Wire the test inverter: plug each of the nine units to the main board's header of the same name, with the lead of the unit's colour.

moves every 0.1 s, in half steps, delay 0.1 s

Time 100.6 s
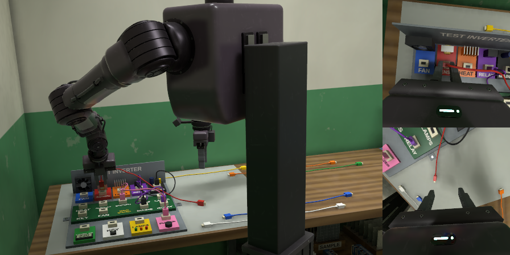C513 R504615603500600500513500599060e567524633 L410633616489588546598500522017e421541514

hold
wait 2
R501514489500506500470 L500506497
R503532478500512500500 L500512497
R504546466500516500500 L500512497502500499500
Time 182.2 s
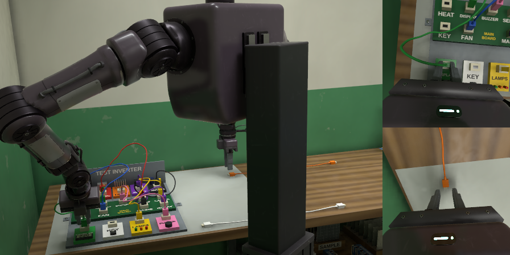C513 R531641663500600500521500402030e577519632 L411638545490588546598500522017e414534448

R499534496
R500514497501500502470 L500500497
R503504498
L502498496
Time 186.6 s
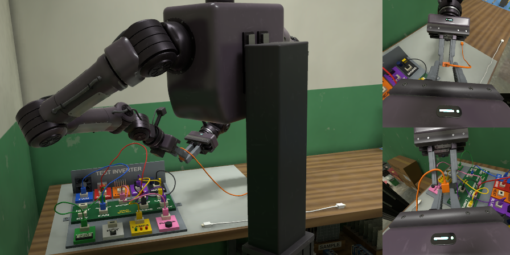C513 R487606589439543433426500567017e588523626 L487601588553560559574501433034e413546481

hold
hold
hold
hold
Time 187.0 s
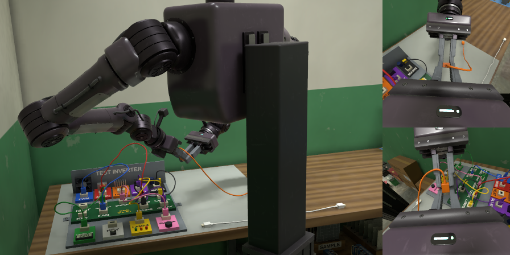C513 R487606589439543433426500567017e588523626 L487602589552561559574502433017e414547482

R500498497500500500513
hold
hold
hold
hold
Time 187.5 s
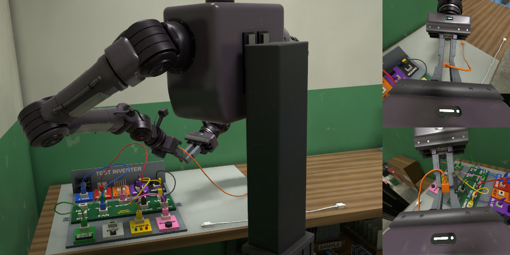C513 R487606589439543433426500567020e588523626 L487602589552561559574502433017e414547482

L500498497
R503498500 L498496497
R513492513 L483486488498498501500
R521486524503502498500 L463478479496494501500
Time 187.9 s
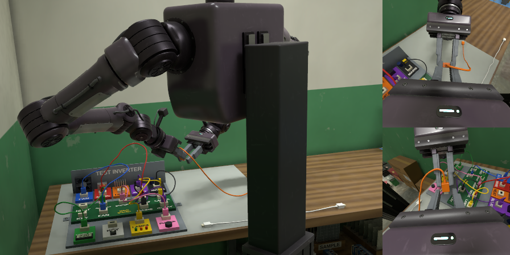C513 R488606590439542433426500567030e588523626 L486601588552561559574502433017e414547482

R519494531512506480500 L434482481488486501500
R510506533519510462530 L409488491481476502500
R502516532523514451500 L392492496477470503500
R498522530528518448500 L388494500477468503500e482464496
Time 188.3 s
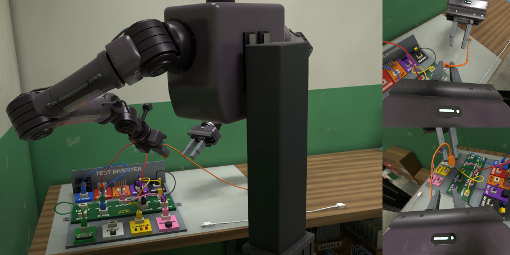C513 R492606597446560441431507572030e591518625 L470598586543568559583496444017e410541477

R498524530530520448500 L386494501478468505500
R499522531532522450500e441510526 L389498498479466506500
R499520531534524450500 L391506497482466506500
R499518531537526453500 L389516498484464505500
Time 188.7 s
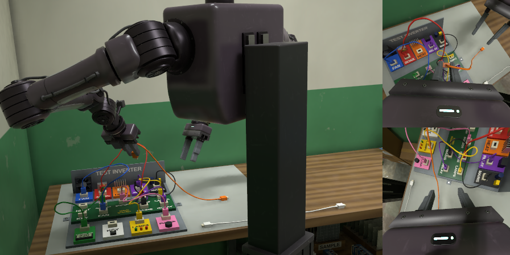C513 R491611605468589466448514584060e584519629 L445597586526579556594492468017e407534476

R499518528535526457500 L391526497487464506500
R500514526533522464500 L394532497488464507500
R500508520526518472500 L394534497489462509500
R501506512518514481500e437504507 L398536497491464507500
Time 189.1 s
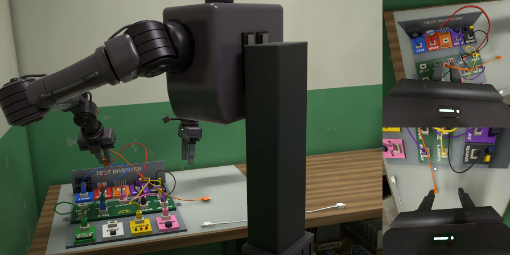C513 R491615611493600494468504595060e565524634 L420604586507586551600494496017e407533477

R502502506510506490500e461494505 L413542497493468508500
R503500500 L432548498495474507500
R505500496500500500500 L456554499498482504500e506514521
R502500496 L476560499500490503500
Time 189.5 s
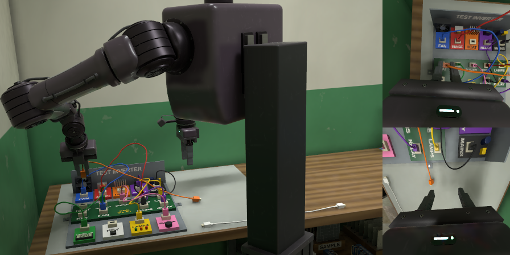C513 R491615613500600500472500596060e557523635 L401614586492588547598499519017e408535480

L490562497
L499564496
L500556497500500500500
L502544499
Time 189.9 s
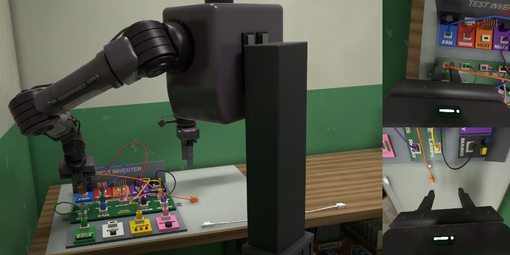C513 R491615613500600500472500596060e557523635 L399629586490588546598500522017e410540483

L503524498
hold
hold
hold
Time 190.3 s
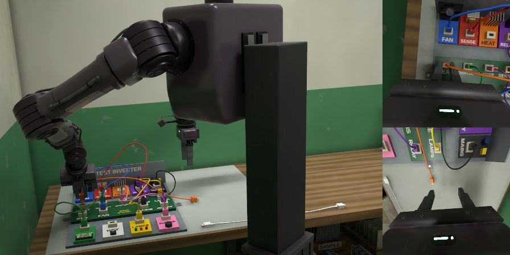C513 R491615613500600500472500596060e557523635 L399633586490588546598500522017e411542484

R502498499
R503498500 L502498499
hold
hold
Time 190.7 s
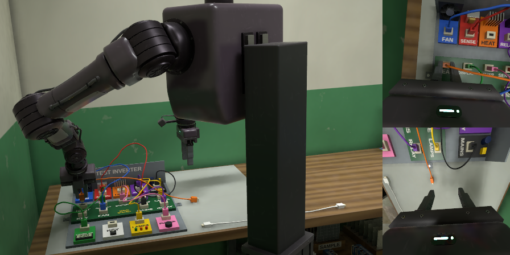C513 R491615613500600500472500596060e557523635 L399633586490588546598500522017e411542484

hold
R509514488500500500470 L502504499497500500500
R515530478 L502512499
R522546470500502500500 L503512498497500500500
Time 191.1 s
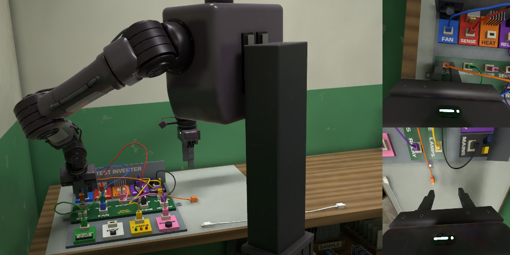C513 R492618612500600500472500596060e557524635 L399634587490589545598500522017e411543485

R524554463 L503510498
R526558462 L502510499
R523552464 L500512497
R519542472 L500516497
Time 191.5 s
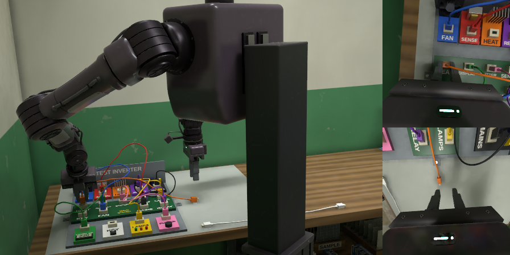C513 R497630604500600500473500596030e558530633 L399636586490589544598500522017e412544486

R514530482500502500500 L500522497
R507516489 L502524499
L502522499
hold
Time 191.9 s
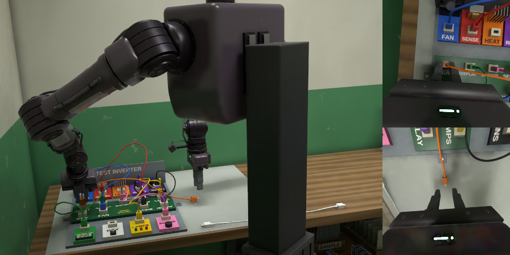C513 R500635600500600500474500596030e558533632 L399638586490589545598500522017e413544487

hold
R497500502 L502512496
L502502496e497494505
L503500498
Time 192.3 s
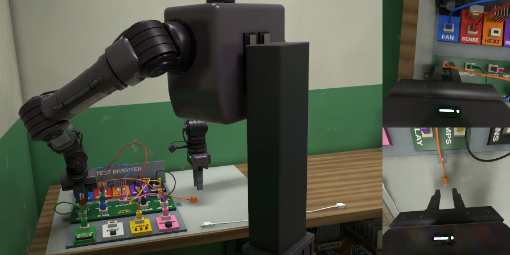C513 R499636601500600500474500597030e558533632 L399638586490589545598500522017e413544487

hold
hold
hold
R502520496 L502500499500500500511
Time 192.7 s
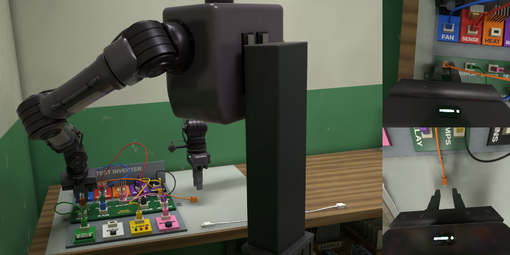C513 R499635601500600500474500596030e559533632 L399638586490589544598500522017e412543487

R502540496 L502498499
R501548494e482518494
R501548494
R502534496
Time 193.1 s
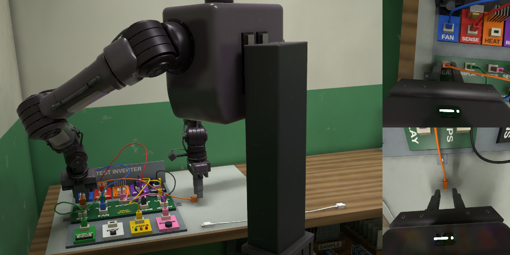C513 R499644600500600500474500596030e557536631 L399638587490589544598500522028e412543487

R502516499501502502470
R502506499
R503500498500500500500
hold
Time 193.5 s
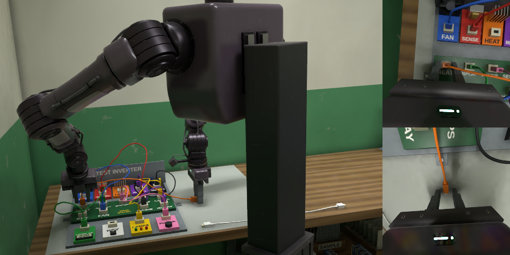C513 R499648600500600500475500597030e556538630 L399638586490589544598500522028e412543487

hold
hold
R500496497 L500494497
R500478497 L504476489
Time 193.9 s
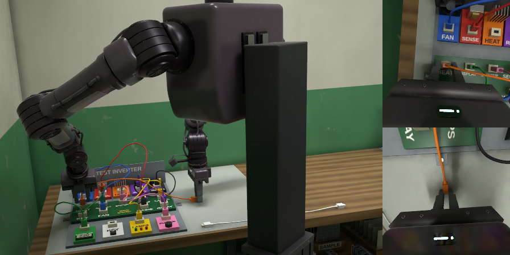C513 R499648600500600500474500597011e556538630 L399638586490589544598500522028e412543487

R499456498498500504500 L505454478500500500506
R491438495492498522500 L506432469
R481426489484496541500 L510414467
R477422487481494553500 L517404466
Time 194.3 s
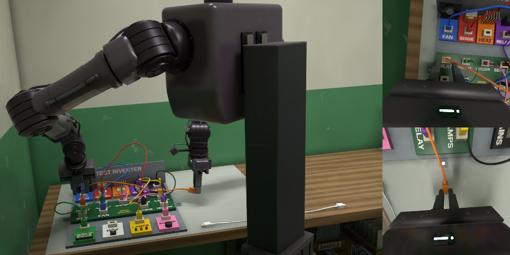C513 R497637599489599496473501596011e562534631 L400626582490589544598500522034e410540481

R472422487480494562500 L526402469502498496500e486460463
R466422486478494566500 L546410474503496490500
R458424485480494565500 L565422479504496486500
R451434483483494562500 L579434484508496484500
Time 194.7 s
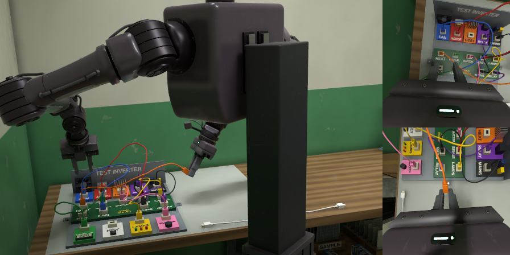C513 R491620596447582480468503595011e587522627 L408605575493589546597495524034e407531471

R448446482483496556500 L588440486506496482500
R458458485486498544500 L591442487505496481500
R473470488492498532500 L593442488508494481500
R487484493 L598448489508494481500e498494494
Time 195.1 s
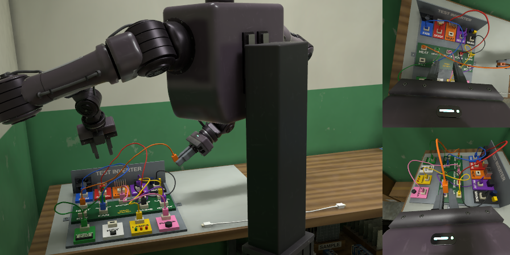C513 R481609593421554470465500594011e592521624 L428592572503586550594481527034e407529466

R498494494498500504500 L603460488507496479500e498498504
R500498497 L605478494507496479500
L608496501507496479500
L609506503507496479500
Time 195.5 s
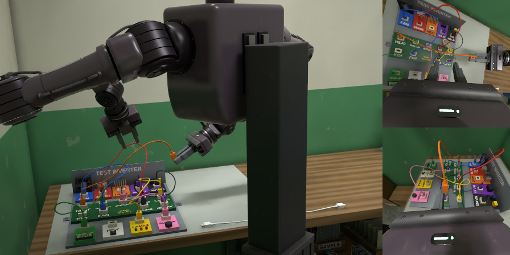C513 R480608592419550469465500594011e592522624 L451585571514582555589466529034e407530466

L606512505505496481500
L599522516505496483500
L586534529504496486500
L556546542504498492500e522542544
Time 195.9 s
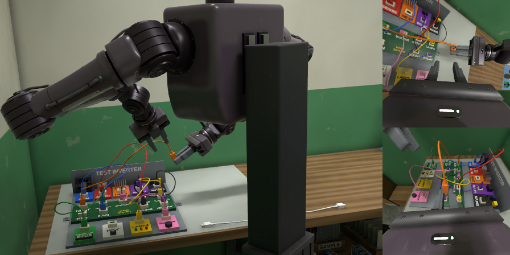C513 R480608593419550469465500594011e591522624 L473589574523578559583453531034e410540473

L525550551
L508540549
L499528541
L496522537
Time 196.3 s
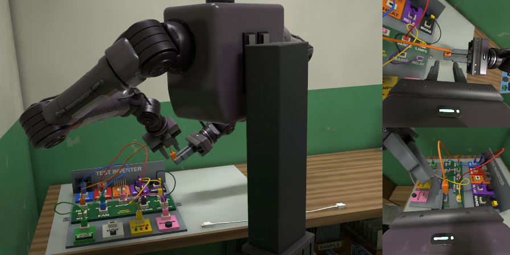C513 R480608593419550469465500594011e591522624 L479599586524577560581450531034e414548483

L495516532
L498506517
hold
hold
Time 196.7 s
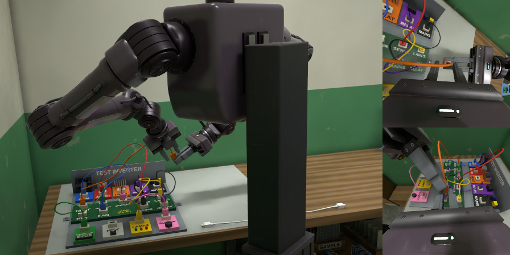C513 R480608593419550469465500594011e591522624 L479602592524577560581450531034e416550488

hold
hold
L499500498
R498500497 L498500497
L499500496
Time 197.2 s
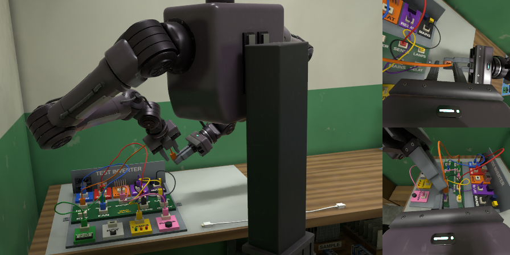C513 R480608593419550469465500594011e591522624 L478602591524576560581450531034e416550488

R499498496
hold
hold
L500494497498500507500
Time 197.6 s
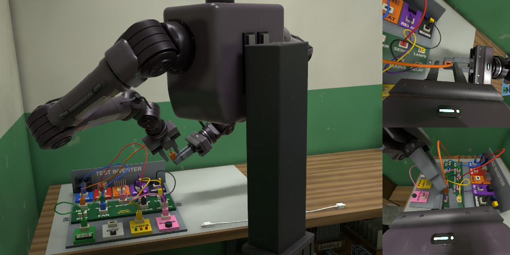C513 R479608592419550469465500594011e591522624 L478602591524576560581450531034e416550488

L499492496494500515500
L501490494490498520500
L502490496490498523500
L502502503494500518500e508490549
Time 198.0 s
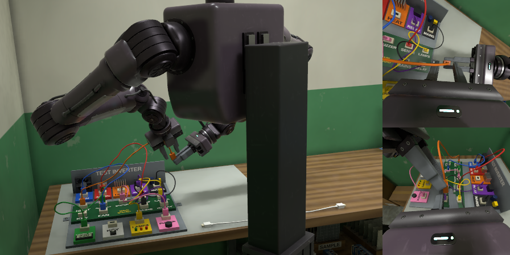C513 R479608592419550469465500594011e591522624 L478600591515582556586462533034e417549494

L502514509495500509466
L501510504498500504500
L499502498
hold
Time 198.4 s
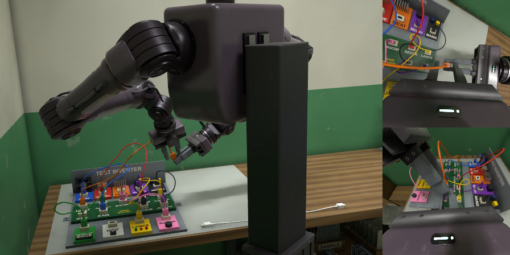C513 R479608593419550469465500594011e591522624 L479602593509584553589469534034e418548501

hold
hold
R502500499500500500519
hold
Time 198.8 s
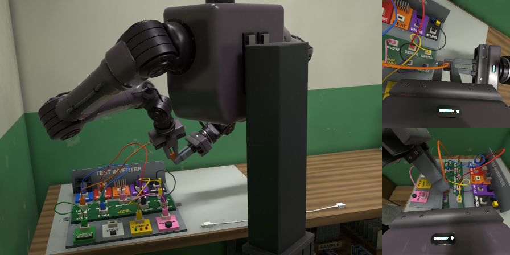C513 R479608592419550469465500594011e591522624 L479602592509584553589469534017e418548501

hold
hold
hold
R500498497 L500498497
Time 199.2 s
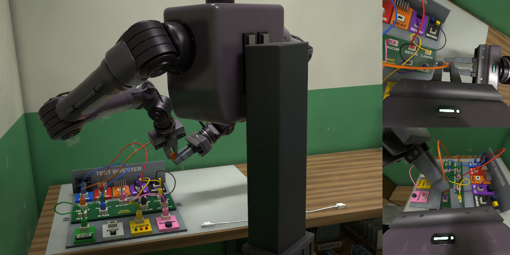C513 R479608592419550469465500594025e591522624 L479602592509584553589469534017e418548501

R503496498 L500496497
R518488504501500502500 L491482492
R532482505506496501500 L480468490500502503500
R533490494522484498500 L457472506498504507500
